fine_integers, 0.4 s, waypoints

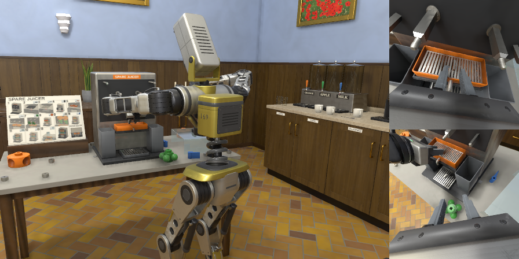R 480 -143 286, 54 36 -76, 56 -83 0, 40. L 663 28 222, 77 -17 -61, -22 -98 0, 26. Base. Camera -953 861 565, 76 -62 -21, -63 -78 2
48003,-14298,28602,-26524,-8202,-9730,3957,66269,2757,22239,27179,-2948,13394,2624,0,0,0

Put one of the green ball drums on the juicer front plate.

47957,-14200,28270,-26608,-8545,-9550,3956,62105,3998,25347,27303,-2835,13263,2624,-2,3,2
